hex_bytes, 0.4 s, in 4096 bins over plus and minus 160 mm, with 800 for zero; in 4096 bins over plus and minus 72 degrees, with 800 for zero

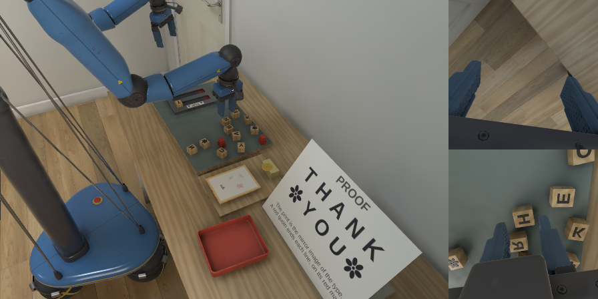R 7 736 959, -5 100 7, 83 0 56, 37. L -253 657 1365, 9 100 3, -44 7 -89, 94. Camera 817, 0 70 72, 100 0 0

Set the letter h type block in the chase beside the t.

8088039888008008009C38007FF800800800800000
